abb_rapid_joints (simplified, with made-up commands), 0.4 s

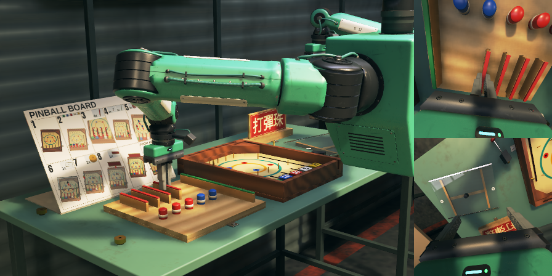R joints 95 71 -78 94 -88 106 -140, 557 -505 248, 0 0 -100, 29 96 0, 110. L joints 98 41 -117 97 93 -67 53, 602 236 24, 0 0 -100, 2 100 0, 7. Torso joints 603. Base. Camera -506 1270 519, 66 -72 -23, -74 -67 -2
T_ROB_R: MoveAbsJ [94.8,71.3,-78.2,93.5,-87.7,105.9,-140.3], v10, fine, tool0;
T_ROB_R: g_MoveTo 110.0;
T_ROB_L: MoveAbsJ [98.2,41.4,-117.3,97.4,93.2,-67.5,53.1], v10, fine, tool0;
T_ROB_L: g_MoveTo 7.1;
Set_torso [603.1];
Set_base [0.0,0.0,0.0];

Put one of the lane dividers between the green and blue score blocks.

T_ROB_L: MoveAbsJ [102.7,41.9,-116.3,100.4,96.1,-70.9,54.4], v150, fine, tool0;
T_ROB_L: g_MoveTo 0.0;
